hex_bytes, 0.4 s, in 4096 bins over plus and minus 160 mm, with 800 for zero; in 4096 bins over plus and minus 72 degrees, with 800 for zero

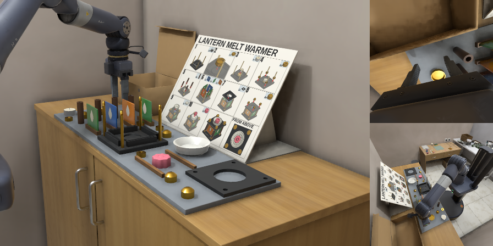R -211 353 1486, 1 100 0, 55 -1 -84, 64. Base. Camera 414, 0 29 96, 100 -1 0

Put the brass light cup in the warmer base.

59A8297948008008006A2800800800
